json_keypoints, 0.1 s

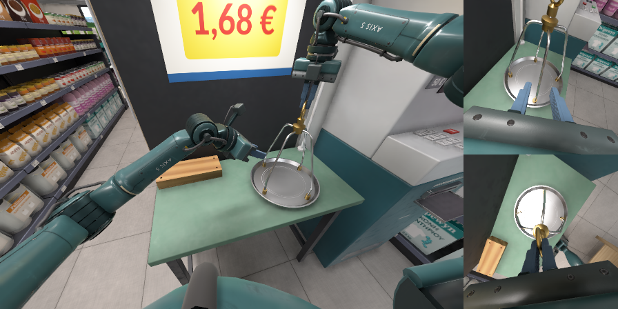R 560 -314 354, 1 0 -100, -65 -76 0, 7. L 494 -151 234, 26 -77 -58, -95 -33 1, 36. Base. Camera 115 -13 527, 78 -11 -61, -14 -99 0
{"right": {"points": [559.2, -312.9, 474.0, 568.7, -303.3, 354.0, 551.0, -323.7, 354.0]}, "left": {"points": [462.6, -57.8, 302.8, 467.5, -159.8, 234.0, 520.2, -141.7, 233.4]}, "base": [0.0, 0.0, 0.000]}

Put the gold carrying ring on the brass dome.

{"right": {"points": [559.2, -311.8, 474.0, 568.4, -308.9, 354.0, 549.7, -315.8, 354.0]}, "left": {"points": [481.9, -88.7, 274.8, 482.2, -191.6, 207.0, 535.1, -174.4, 204.0]}, "base": [0.0, -0.1, 0.000]}
